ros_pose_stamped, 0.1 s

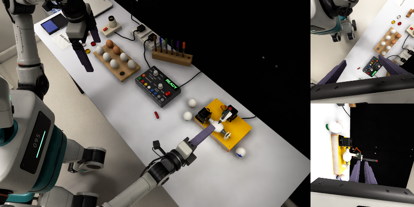R 754 102 158, 70 70 -15, 17 4 98, 17. L 320 303 345, 0 0 -100, 0 100 0, 128. Camera 620 -255 979, -8 49 -87, 100 7 -6
right_pose: {position: {x: 0.7544, y: 0.1017, z: 0.1575}, orientation: {x: 0.322, y: 0.686, z: 0.614, w: 0.223}}
right_gripper: {position: 0.0167}
left_pose: {position: {x: 0.3199, y: 0.3028, z: 0.3453}, orientation: {x: -0.001, y: 1.000, z: 0.000, w: 0.001}}
left_gripper: {position: 0.1280}

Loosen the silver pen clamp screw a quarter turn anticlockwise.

right_pose: {position: {x: 0.7639, y: 0.1135, z: 0.1551}, orientation: {x: 0.316, y: 0.687, z: 0.617, w: 0.220}}
left_pose: {position: {x: 0.3199, y: 0.3027, z: 0.3453}, orientation: {x: -0.001, y: 1.000, z: 0.000, w: 0.000}}
